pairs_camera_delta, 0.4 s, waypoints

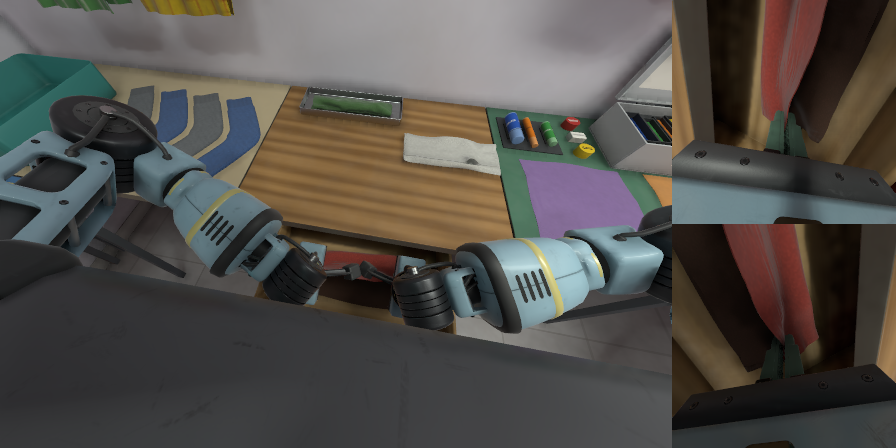R 145 130 535, 10 11 99, 18 -98 9, 5. L -45 104 541, 7 11 99, -17 98 -9, 3. Base. Head 10 60. Camera 1239, 0 -50 -87

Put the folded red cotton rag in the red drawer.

R: position x=-3 y=+20 z=+1 rotation rx=-9.7 ry=-1.6 rz=+1.0 grip=+2 | L: position x=-3 y=+23 z=+1 rotation rx=-10.1 ry=-1.6 rz=+0.9 grip=-3 | base forward=+0 left=+0 turn_left=+0.0
